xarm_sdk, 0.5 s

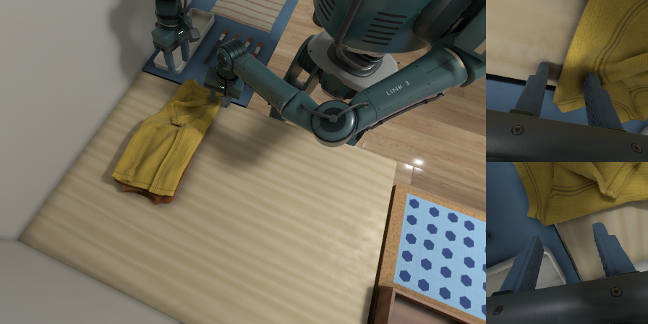R 355 -356 122, 13 3 -99, 97 21 14, 54. L 318 -234 18, 11 -20 -97, 46 -86 23, 37. Base. Camera 631 146 684, -29 -25 -93, -68 74 1
right.set_servo_cartesian([355.2, -355.6, 121.9, 172.1, -0.1, 102.1])
right.set_gripper_position(419)
left.set_servo_cartesian([318.3, -233.6, 18.4, 166.7, -0.1, 28.4])
left.set_gripper_position(289)
base.move(0.0, 0.0, 0.0)

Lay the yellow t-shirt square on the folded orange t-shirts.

left.set_servo_cartesian([316.3, -229.4, 15.8, 168.7, -0.1, 28.4])
left.set_gripper_position(169)
base.move(-0.1, 0.0, 0.0)
